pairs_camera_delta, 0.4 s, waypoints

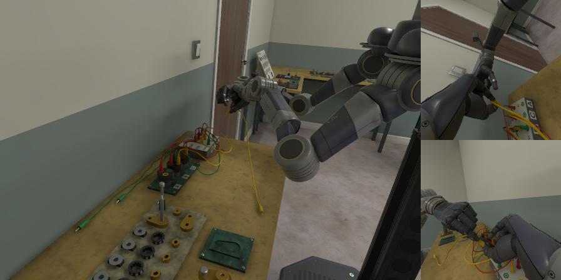R 77 -146 1146, -1 82 -57, -79 -36 -50, 8, tips 15 30 124, 15 63 125, 6 44 72, -10 40 64, -22 39 57. L 88 -124 1098, -54 55 64, -13 69 -71, 0, tips 15 -37 124, 16 -55 125, 7 -44 65, -10 -42 58, -22 -41 52. Base. Camera 1333, 6 -91 -40

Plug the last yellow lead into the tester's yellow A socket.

R: position x=-16 y=-12 z=+60 rotation rx=+23.0 ry=-5.6 rz=+15.2 thumb thumb_x=+0 thumb_y=+0 thumb_z=+0 index index_x=+0 index_y=+0 index_z=+0 middle middle_x=+0 middle_y=+0 middle_z=+2 ring ring_x=+0 ring_y=+0 ring_z=+2 little little_x=+1 little_y=+0 little_z=+3 | L: position x=-43 y=-12 z=+43 rotation rx=-1.4 ry=-11.6 rz=-23.8 thumb thumb_x=+0 thumb_y=-7 thumb_z=-2 index index_x=+1 index_y=+7 index_z=-2 middle middle_x=+0 middle_y=+0 middle_z=+0 ring ring_x=+0 ring_y=+0 ring_z=+0 little little_x=+1 little_y=+1 little_z=+1 | base forward=+0 left=+0 turn_left=+0.0
